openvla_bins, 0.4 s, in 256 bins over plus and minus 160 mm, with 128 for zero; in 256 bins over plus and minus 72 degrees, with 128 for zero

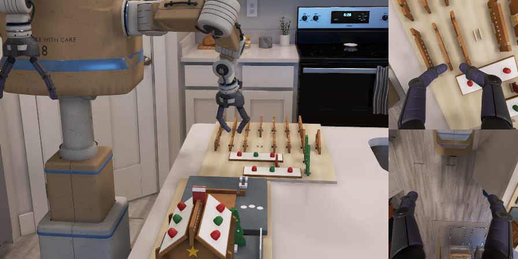R -434 -92 1347, 2 95 31, 99 2 -13, 126, tips 0 -74 146, 0 74 147. L 129 -3 1706, 15 82 55, 89 12 -43, 21, tips 0 19 146, 0 -19 147. Base. Camera 604, -2 -95 -30

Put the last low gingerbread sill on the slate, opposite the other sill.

128 128 128 128 128 128 255 128 128 128 128 128 128 129 119 196 128 103 119 44 128 128 128 128 128 128 128 128 128
